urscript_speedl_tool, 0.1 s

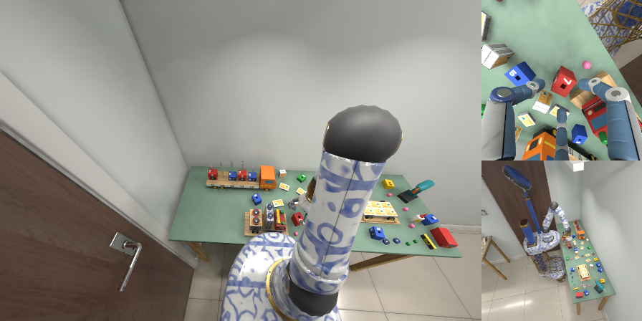R 278 706 300, 0 100 1, -96 0 -26, 60, tips 0 -38 147, 33 19 147, -33 19 147. Base. Camera 798, 0 75 66, 100 0 0

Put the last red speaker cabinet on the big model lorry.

speedl(in_tool([-0.002, 0.001, 0.107, 0.00, 0.00, 0.00]), a=5)
rq_move(155)
set_thumb([0.000, 0.027, -0.008])
set_index([-0.031, -0.021, 0.000])
set_middle([0.031, -0.022, 0.000])
set_base([0.000, 0.000, 0.00])
